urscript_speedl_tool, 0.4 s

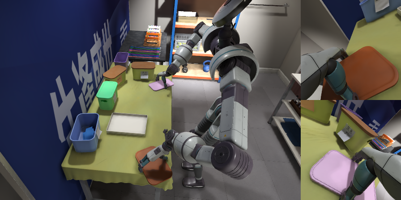R 138 1110 1644, -2 100 3, -53 -3 85, 119, tips 23 -20 149, 30 134 152, 6 135 152. L 45 1120 731, -2 100 -1, 89 3 45, 119, tips 21 37 137, 30 -148 140, 6 -149 140. Base. Camera 1125, 2 63 78, 100 -2 0

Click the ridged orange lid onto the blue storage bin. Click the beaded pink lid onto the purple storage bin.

speedl(in_tool([-0.175, 0.088, 0.001, 0.00, 0.01, -0.60]), a=5) # right
rq_move(0) # right
set_thumb([0.000, 0.000, 0.000]) # right
set_index([0.000, 0.000, 0.000]) # right
set_middle([0.000, 0.000, 0.000]) # right
speedl(in_tool([-0.129, 0.087, -0.003, -0.02, -0.01, -0.46]), a=5) # left
rq_move(0) # left
set_thumb([0.000, 0.000, 0.000]) # left
set_index([-0.002, -0.001, -0.001]) # left
set_middle([0.000, 0.000, 0.000]) # left
set_base([0.000, 0.000, 0.000])
